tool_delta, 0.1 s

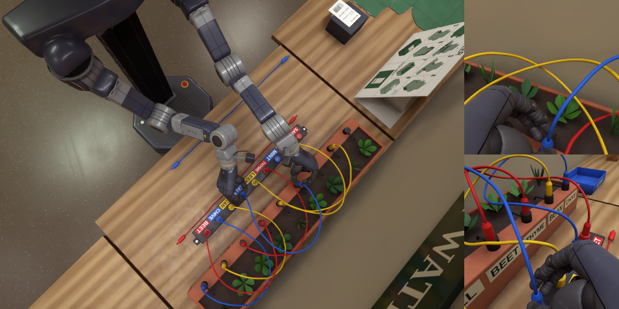R 56 990 63, 53 80 -28, -47 0 -88, 12, tips 15 33 124, 24 59 125, 6 61 125, -10 40 66, -22 39 59. L 247 932 98, -2 80 -60, -100 0 4, 14, tips 15 -32 124, 24 -61 125, 6 -61 125, -10 -40 66, -21 -39 59. Base. Camera 1932, 2 98 20, 100 -2 0

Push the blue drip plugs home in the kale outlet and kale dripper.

R500500500500500500494t500504500i500496500m500497500r500500500l500500501 L500500501500500500493t500496500i500505500m500505500r500500500l500500500 B500500500
